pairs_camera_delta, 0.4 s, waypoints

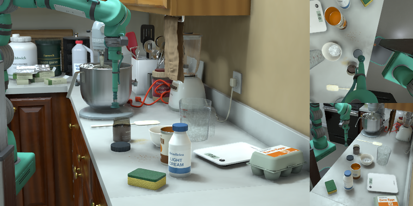R -133 14 1736, -1 98 20, -84 10 -53, 40. Camera 523, 0 -98 -20

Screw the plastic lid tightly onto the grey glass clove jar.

position x=+15 y=+89 z=+46 rotation rx=+0.2 ry=-17.0 rz=-4.0
